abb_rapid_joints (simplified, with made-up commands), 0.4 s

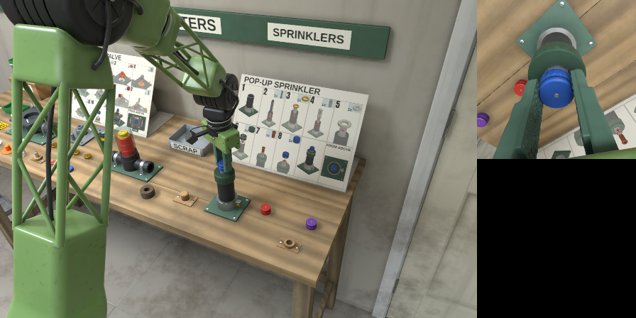R joints -6 21 116 0 43 29, 696 67 149, 0 0 -100, 39 92 0, 29. Torso joints 547. Base. Camera 23 -413 799, 67 43 -60, 50 -86 -6
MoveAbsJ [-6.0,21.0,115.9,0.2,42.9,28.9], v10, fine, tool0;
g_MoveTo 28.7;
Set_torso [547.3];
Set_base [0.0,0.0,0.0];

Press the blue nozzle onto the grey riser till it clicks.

MoveAbsJ [-6.1,20.7,115.5,0.2,43.7,29.0], v20, fine, tool0;
g_MoveTo 19.2;
Set_base [0.0,-0.1,0.0];
